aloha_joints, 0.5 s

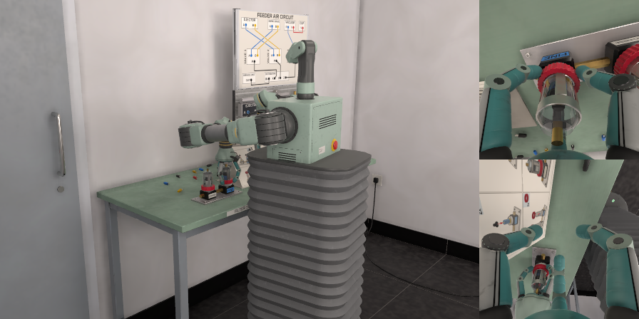R joints 86 63 -79 128 135 -120 -44, 380 -294 173, 0 0 -100, -86 50 0, 53, tips 0 -34 147, 30 17 147, -30 18 147. L joints 80 0 -91 88 -134 107 151, 445 -91 68, 0 0 -100, -14 99 0, 53, tips 0 34 146, 30 -17 146, -30 -18 146. Torso joints 376. Base. Camera -713 1504 632, 55 -80 -23, -83 -56 0
[1.399, 0.003, -1.584, 1.529, -2.342, 1.875, 2.638, 0.37, 0.000, 0.034, 0.146, 0.030, -0.017, 0.146, -0.030, -0.018, 0.146, 1.510, 1.102, -1.374, 2.235, 2.348, -2.099, -0.762, 0.37, 0.000, -0.034, 0.147, 0.030, 0.017, 0.147, -0.030, 0.018, 0.147, 0.376, 0.000, 0.000, 0.000]

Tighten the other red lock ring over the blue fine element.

[1.466, -0.004, -1.674, 1.524, -2.219, 1.762, 2.043, 0.26, 0.000, 0.010, 0.137, -0.001, 0.000, 0.130, 0.000, -0.001, 0.131, 1.509, 1.102, -1.374, 2.234, 2.348, -2.099, -0.763, 0.37, 0.000, -0.034, 0.147, 0.030, 0.017, 0.147, -0.030, 0.018, 0.147, 0.376, 0.000, 0.000, 0.000]
